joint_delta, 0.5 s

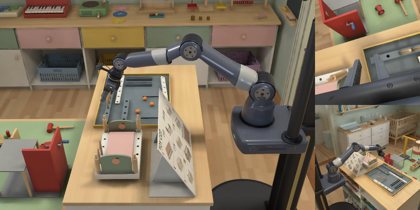R joints 11 66 36 7 51 -13, 800 -120 173, 47 0 -88, -1 -100 -1, 30. Torso joints 589. Base. Camera 509 1391 1196, 1 -81 -58, -100 0 -2

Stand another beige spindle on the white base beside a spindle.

R589587383551532394500 B500500500
